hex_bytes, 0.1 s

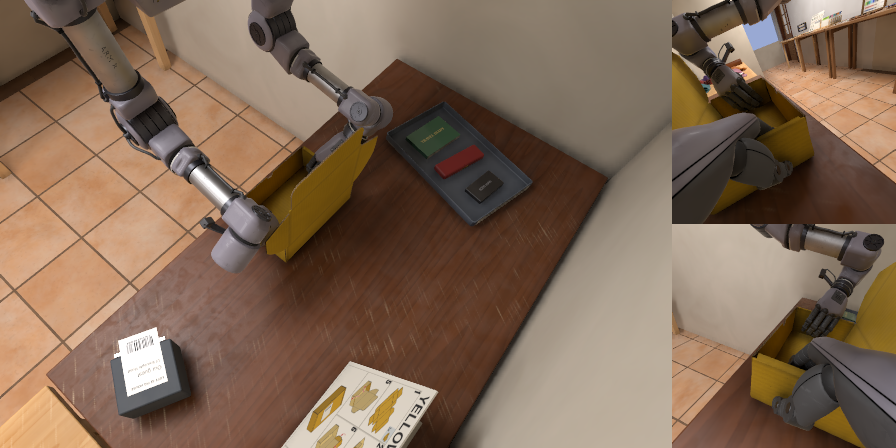R -168 935 506, -30 91 27, 61 -3 79, 12, tips 15 37 123, 22 63 125, 5 64 125, -12 64 121, -32 64 109. L 0 947 702, -24 96 16, 70 5 72, 4, tips 18 -52 121, 23 -71 125, 5 -71 124, -13 -69 122, -33 -69 109. Base. Camera 1769, 4 87 48, 100 -5 0

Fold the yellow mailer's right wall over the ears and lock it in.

8008008007FB7D5800FF48008107F38007F07FB800800800800800800800800800800800800800800800FFF800800800800800800800800800800800800800800800800800800
